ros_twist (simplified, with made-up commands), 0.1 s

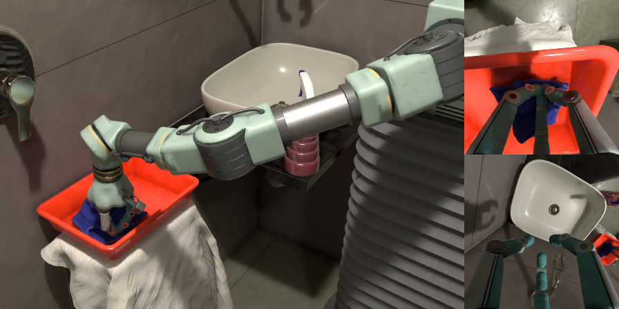R 591 -198 1167, 0 0 -100, 0 100 0, 30, tips 0 -23 147, 20 12 147, -20 12 147. L 570 516 721, 8 -1 -100, -46 89 -4, 0, tips 0 6 147, 6 -4 147, -7 -4 147. Camera -185 1056 1482, 52 -66 -54, -79 -61 -1

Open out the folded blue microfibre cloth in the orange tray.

right_twist: {linear: {x: 0.000, y: 0.000, z: 0.000}, angular: {x: 0.00, y: 0.00, z: 0.00}}
right_gripper: {position: 0.030}
right_thumb: {thumb_x: 0.000, thumb_y: 0.000, thumb_z: 0.000}
right_index: {index_x: 0.000, index_y: 0.000, index_z: 0.000}
right_middle: {middle_x: 0.000, middle_y: 0.000, middle_z: 0.000}
left_twist: {linear: {x: -0.001, y: 0.001, z: -0.005}, angular: {x: 0.00, y: 0.00, z: 0.00}}
left_gripper: {position: 0.000}
left_thumb: {thumb_x: 0.000, thumb_y: 0.000, thumb_z: 0.000}
left_index: {index_x: 0.000, index_y: 0.000, index_z: 0.000}
left_middle: {middle_x: 0.000, middle_y: 0.000, middle_z: 0.000}
